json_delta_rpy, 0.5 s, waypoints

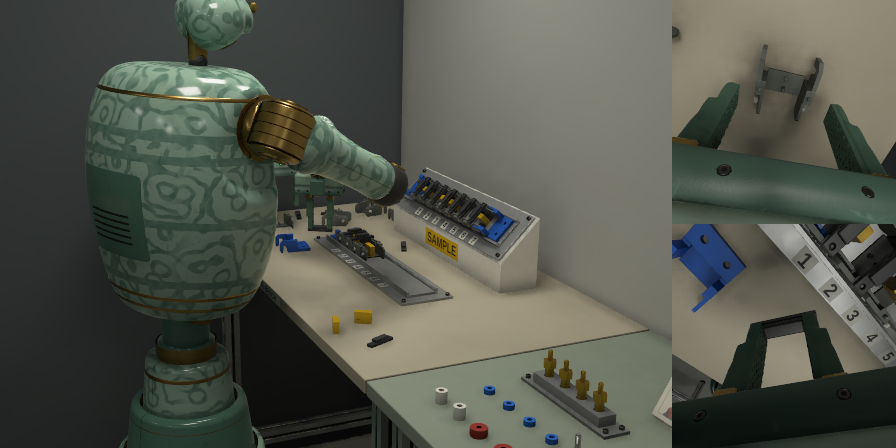R 420 28 84, 1 1 -100, 57 -82 -1, 33. L 530 286 66, -2 2 -100, -88 47 2, 76. Base. Camera -1149 -1551 727, 69 67 -28, 70 -72 0

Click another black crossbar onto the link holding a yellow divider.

{"right": {"position": {"x": 54.5, "y": -98.9, "z": -5.6}, "rotation": {"roll": -0.7, "pitch": -0.1, "yaw": 30.1}, "grip": 0.00}, "left": {"position": {"x": -0.1, "y": -0.1, "z": -0.1}, "rotation": {"roll": 0.0, "pitch": 0.0, "yaw": 0.1}}}
